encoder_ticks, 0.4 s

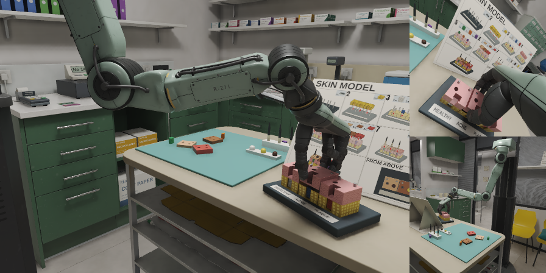R joints 59 12 91 22 -73 -40, 441 -426 87, 0 -2 -100, 94 -35 0, 51, tips 20 19 149, 31 89 150, 8 89 150, -13 51 67. Torso joints 813. Base. Camera -218 -681 347, 71 65 -27, 67 -74 1
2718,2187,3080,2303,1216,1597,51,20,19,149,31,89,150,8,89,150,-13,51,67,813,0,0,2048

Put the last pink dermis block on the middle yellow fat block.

2718,2183,3068,2306,1236,1588,28,20,29,148,31,84,149,8,83,149,-13,51,68,813,0,0,2048
